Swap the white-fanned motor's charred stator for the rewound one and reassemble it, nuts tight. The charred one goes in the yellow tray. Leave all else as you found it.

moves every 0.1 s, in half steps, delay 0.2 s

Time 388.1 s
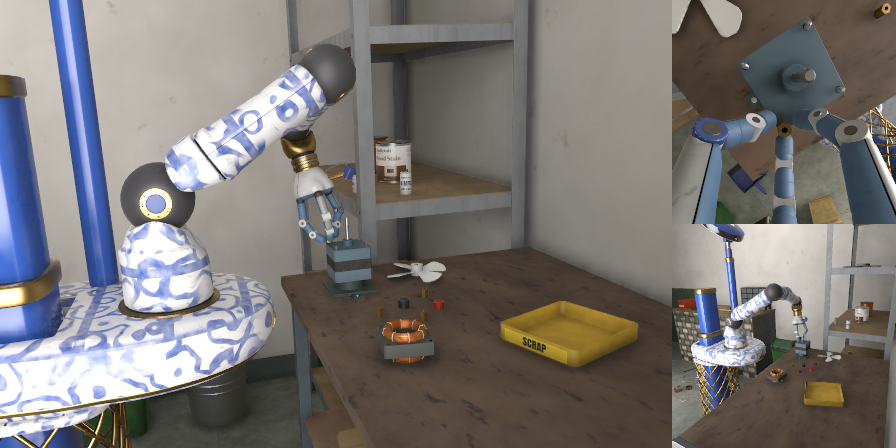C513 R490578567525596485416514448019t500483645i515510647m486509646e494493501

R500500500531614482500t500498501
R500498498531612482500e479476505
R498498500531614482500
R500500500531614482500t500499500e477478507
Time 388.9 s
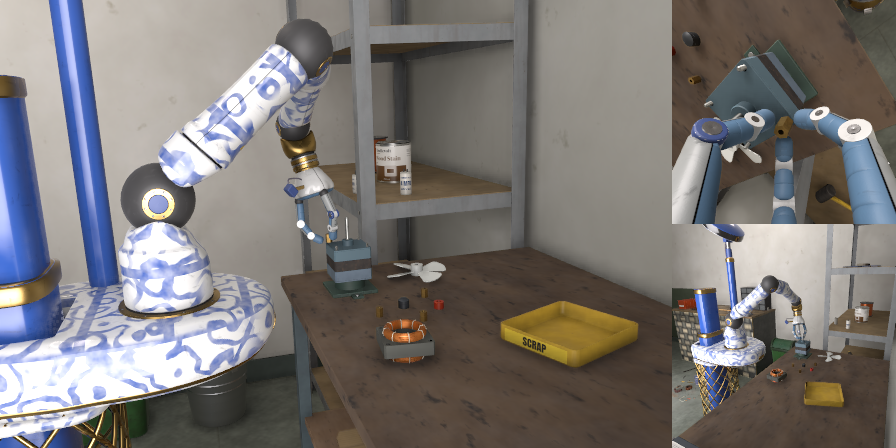C513 R490578567525596485467523592022t500481646i516510646m484509647e483482504

R500500500531614482500
R500498498531612482500e473480508
R500498500531614480500
R502500500531614480500
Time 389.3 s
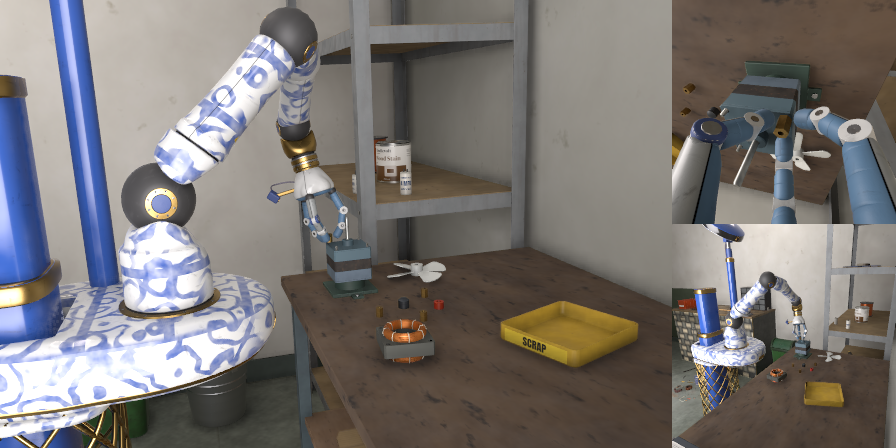C513 R490578567525596485548501588022t500481646i516510646m484509647e477477506

R500500500531612482500e475486508
R500498500531612482500
R500498500531612482500
R498498500531614482500
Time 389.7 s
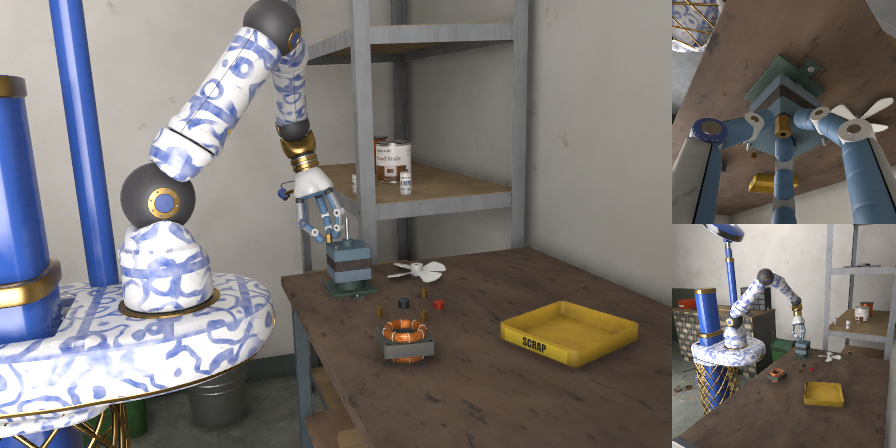C513 R490578567525596485595478522022t500481646i516510646m484509647e471474508

R500500498529606484500e479490507
R500500498518568488500
hold
R500498500
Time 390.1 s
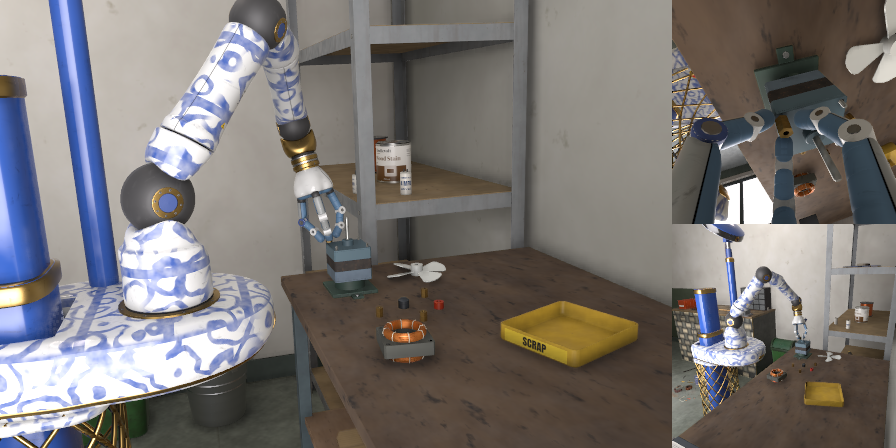C513 R490578567525596485578471445022t500481646i516510646m484509647e467471510

hold
Rt500502500i498499500m502499500
Rt500504500i496497500m504497500
R500500500500498500500t500504500
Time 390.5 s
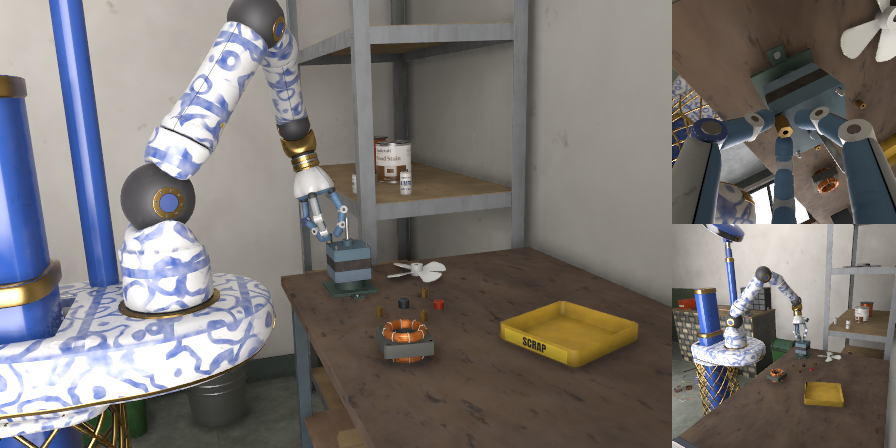C513 R490578567525596485575471441021t500482646i516510646m484509647e466471510

Rt500504500i496497500m504497500
R500500500498492502500t500504500i496498500m505498500
R500500500489456508500t500504500i496498500m501500500
R500500500478416515500t500501500i498499500
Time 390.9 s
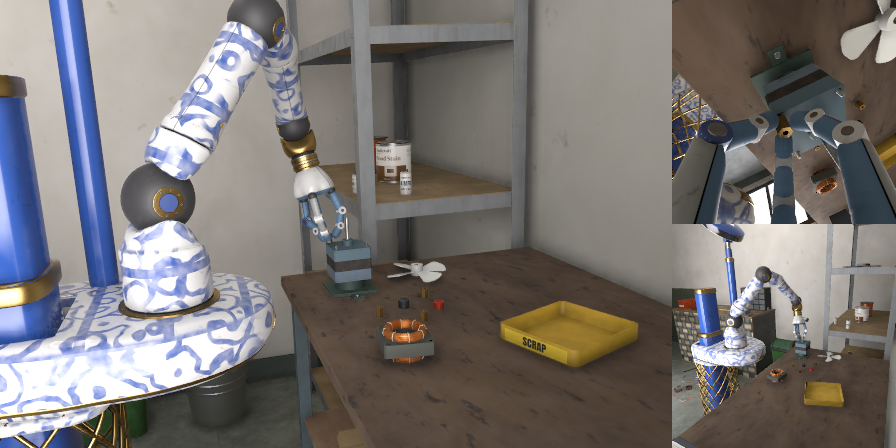C513 R490578567525596485577471444012t500486646i512507647m488507647e467471510

R500500500471394516500t500503498i495497497m507496496e528514490
R500500500469390518500t500507496i491494494m513493493
R500500500471390518500t500510494i487492491m517491490
R500500500471390518500t500510495i488492493e530516490
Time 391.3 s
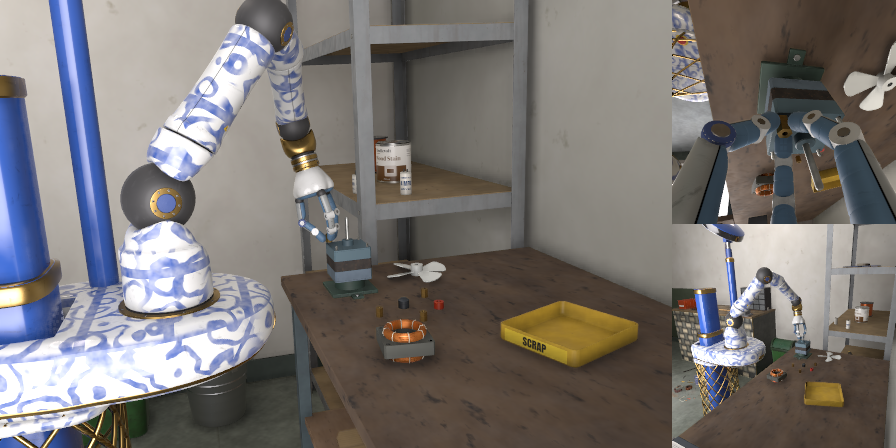C513 R490578567525596485597477511010t500487646i510506646m488506647e471474508

R500498500471392518500i489493494
R500498500469392518500
R498498500469390518500m515493491e529520492
R498500500469390518500
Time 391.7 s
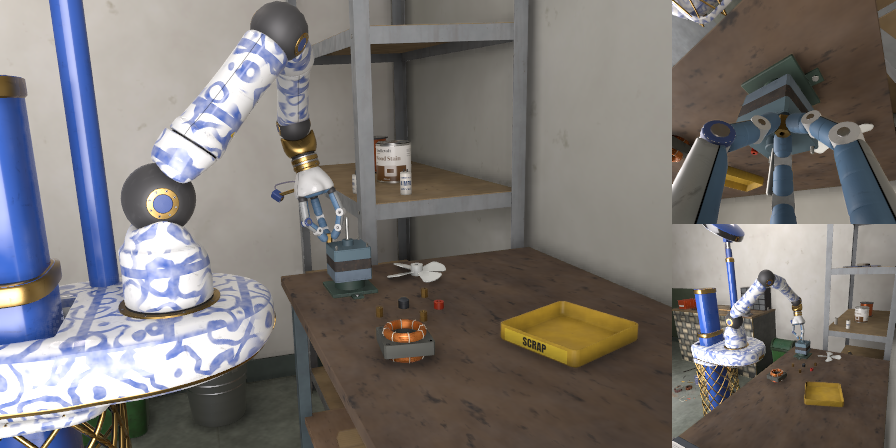C513 R490578567525596485559497580008t500487646i510505645m488505647e477477506

R500500498471392518500e530522490
R500500498471392518500
R500500500469390518500e529526492
R500500500469390516500
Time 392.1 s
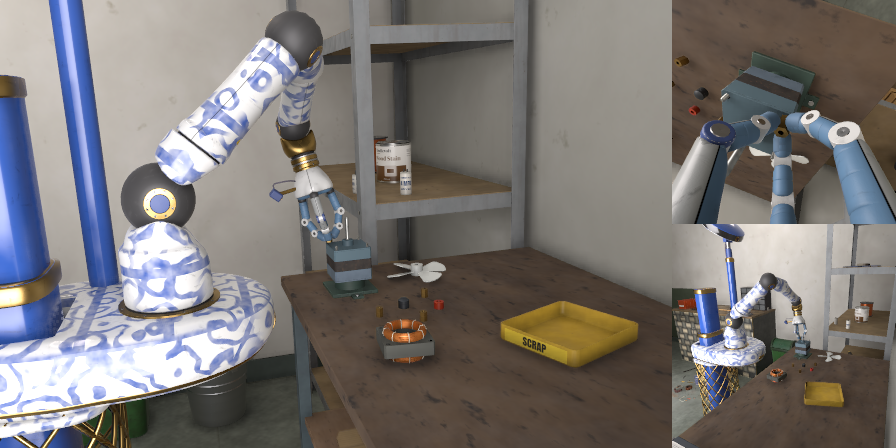C513 R490578567525596485483519597008t500487646i509505645m489505646e483482504

R500500500469390518500t500511494i490494494m514495493
R500498498469392518500e525526494
R500500500471392518500
R500500500471392518500
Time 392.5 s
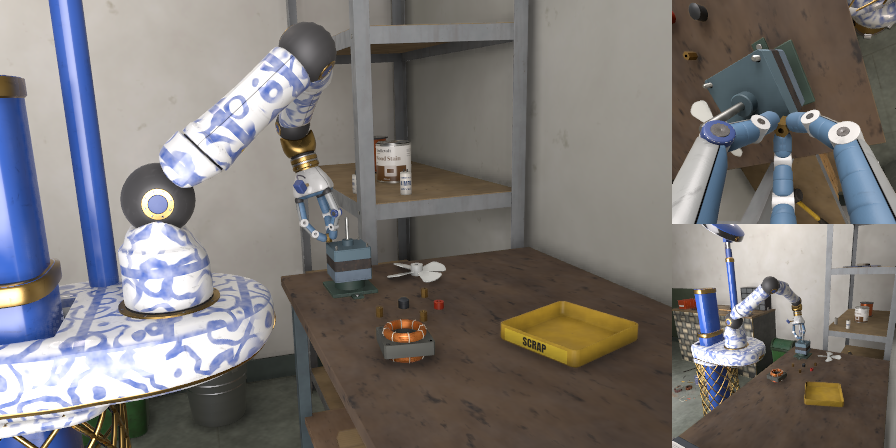C513 R490578567525596485417529548008t500487647i510505646m490505645e489487502

R500500500469390516500t500512494m512494494e521526497
R500500500469390516500
R500500498471390518500i488493493m510494495
R502500498471392518500e521526497
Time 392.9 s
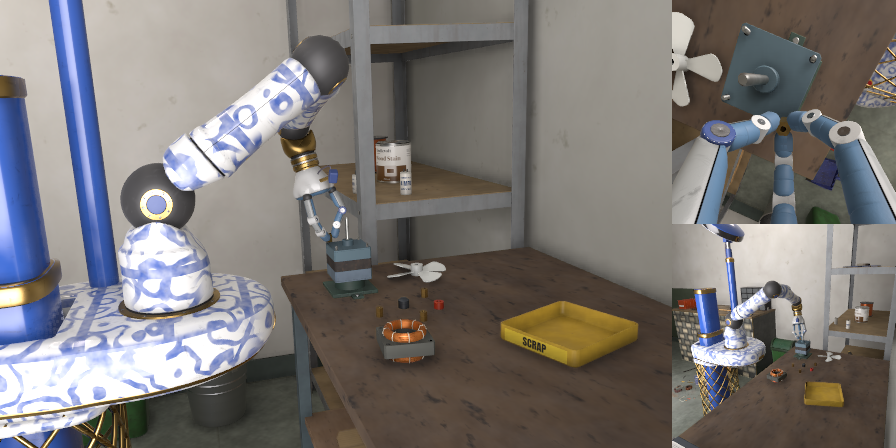C513 R490578567525596485407519468008t500487646i511506646m491505645e493492501

R502500500469390518500t500511494i487492492
R502500500471398516500e516526500
R500496498482434510500
R502494498
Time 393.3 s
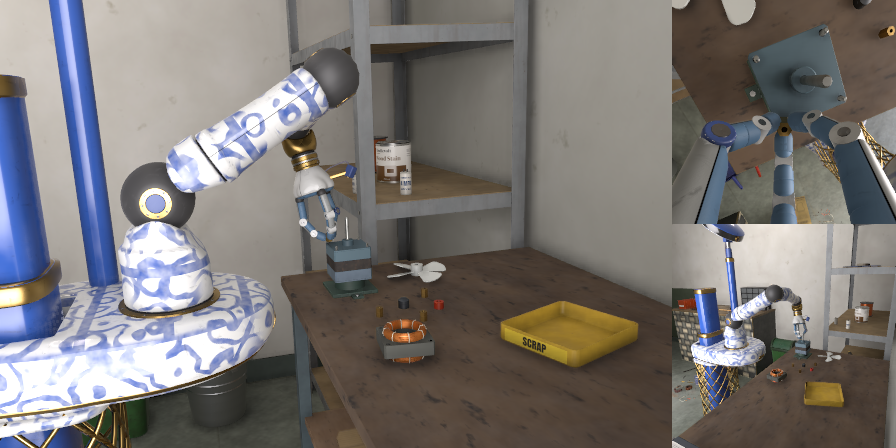C513 R490578567525596485456497410008t500488646i511506647m490505646e497497501

R502494498498496500500
hold
hold
R500486498
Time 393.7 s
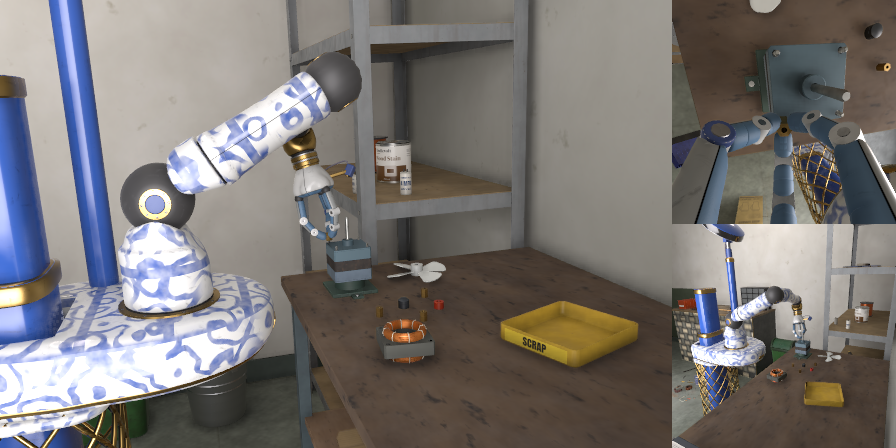C513 R490577567525596485467494406008t500488646i510506646m489505646e497498500

R500470498
R500448498
R501436496502506500500t500507497i492493495m508497497
R505438477508526499500e489470462
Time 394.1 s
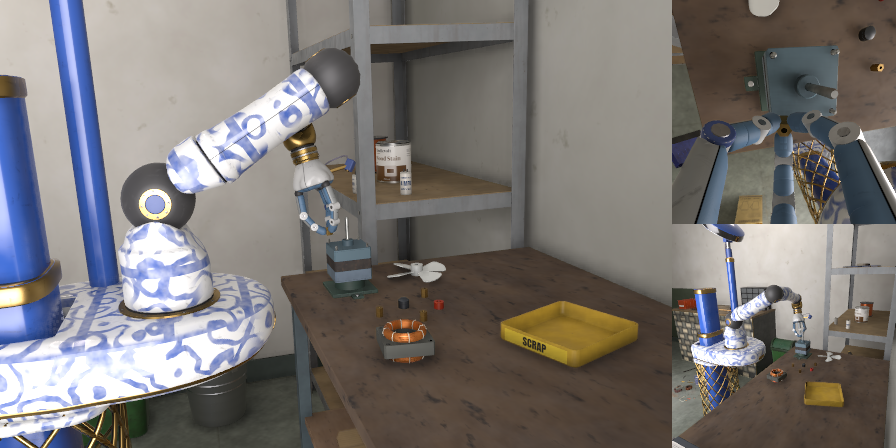C513 R490571567525596485467494406008t500488646i510506646m490505646e496495499

R509454451516550500500t500508496i492492494m509496496e495470435
R513488427522572501500i491493494e497472411
R517518411526590502500t500509495i490492493m509495495e495478396
R518534404524598503500t500508496i490493494m508496496e490484389
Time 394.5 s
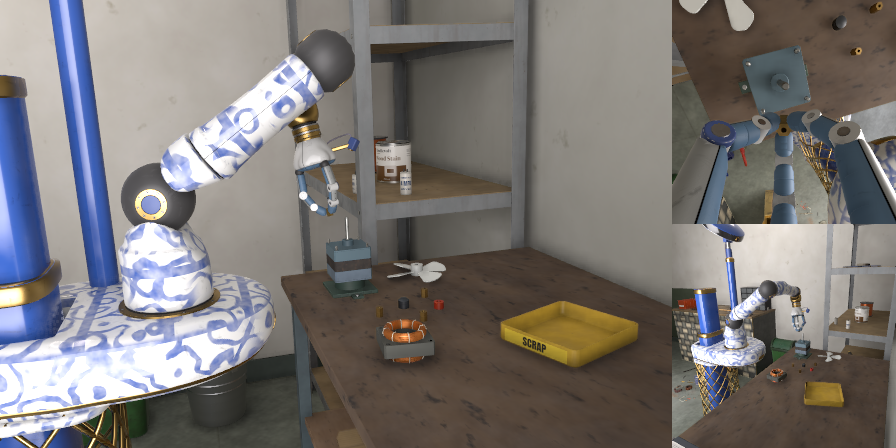C513 R492562558520597488438503421008t500488646i511505646m490506646e494488486

R518536402523600505500t500509495i489493493m509495495e481486390
R516536403519600507500t500510494i488492492m510494494e473488395
R516538405517600509500i487492492m511494494e468490402
R517548411515594510500e470496415
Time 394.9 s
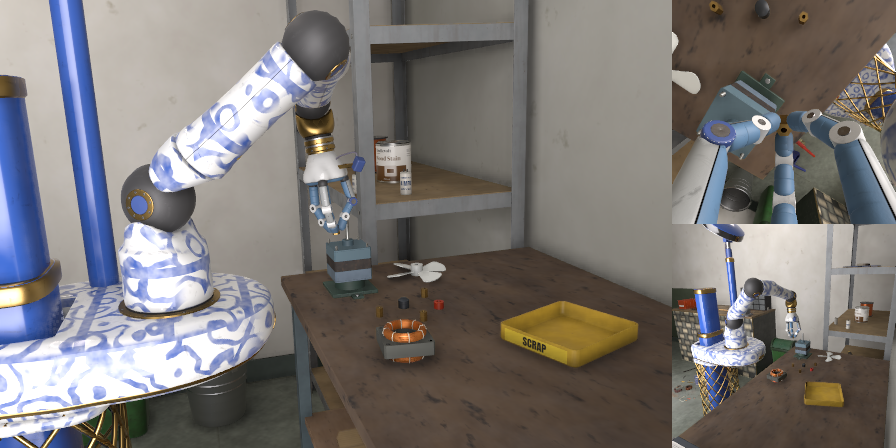C513 R495569538510599494402509483008t500488646i511505646m490506646e490485463

R516560419511584510500e477504432
R511574439507562507500e494514459
R506582460503540505500e510522483
R503582482502520502500e525528506
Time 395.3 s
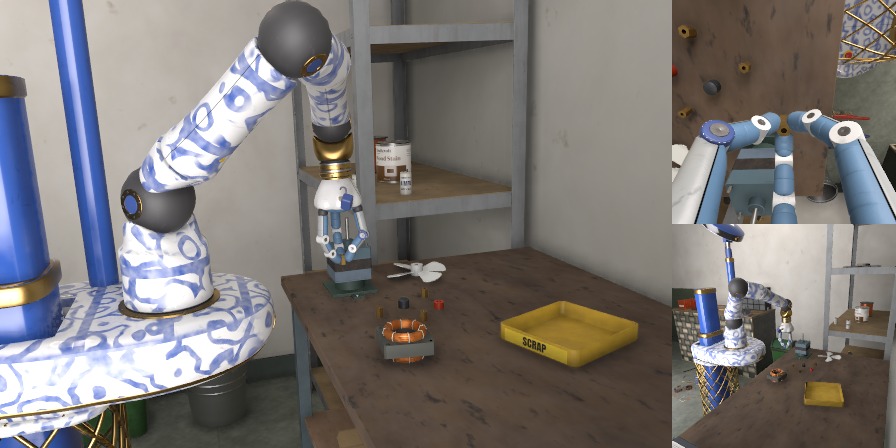C513 R498582521501600500409501542008t500488645i511505646m490506646e485486448

R501576494e532530517
R500562500e530526518
R500548500e522522515
R500532500e515516510
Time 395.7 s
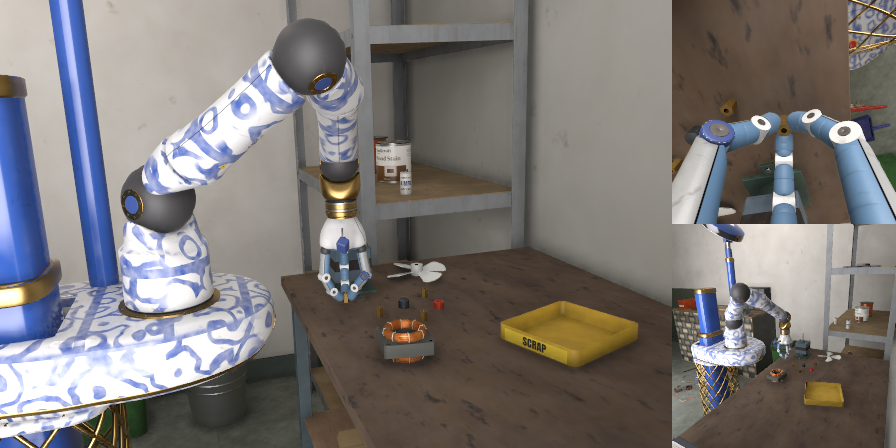C513 R498598519500600500414500550008t500488645i511505646m490506646e491492450

R500520500
R500508500t500507497i491494495m506496497
R500502500
Rt500508497i490493494m508495496
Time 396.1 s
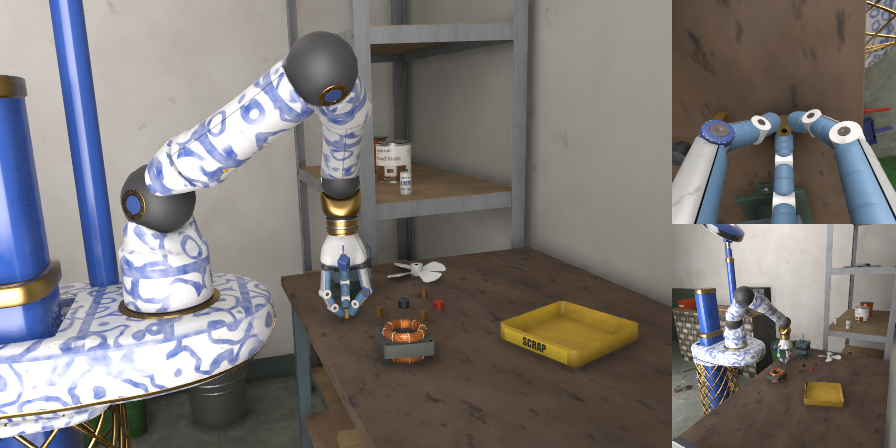C513 R498603519500600500414500550008t500488645i511505646m490506646e494494451

Rt500510496i489492493m509494495
Rt500508497i491494495m508495496
R500502500500502500500t500502499i497498499m503498499
Rt500499500i501500500m499500500
R500500500500502500500t500498500i501501500m499501500
Rt500498500i502501500m498501500
Rt500498500i502501500m498501500
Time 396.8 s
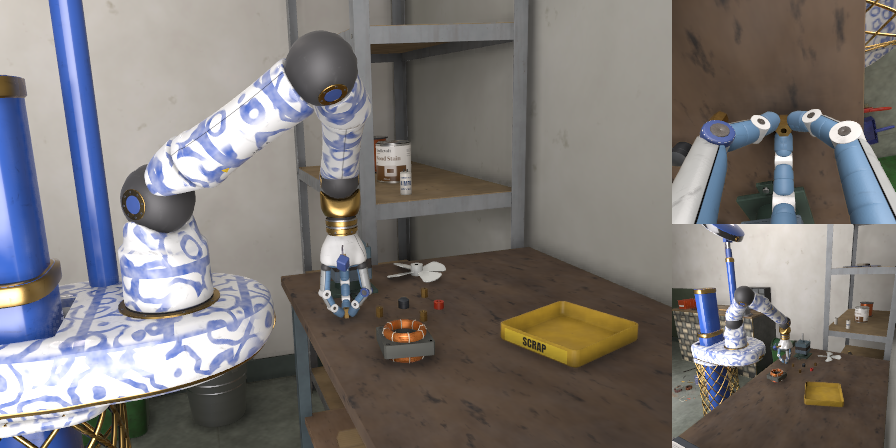C513 R498603519500600500414500551010t500486646i512506646m489506647e494494452

Rt500494500i505503500m494504500
R500488500t500489500i509506500m489507500
R500474500i509506500
R500454500
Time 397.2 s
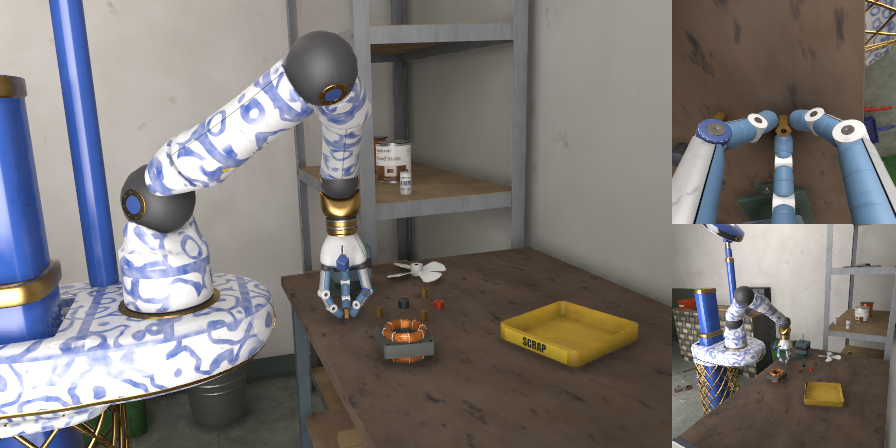C513 R498603519500600500414500552018t500482646i515508646m486508647e493494451

R499436504
R501418518e473470494
R503410535e479474505
R504416555e494480527
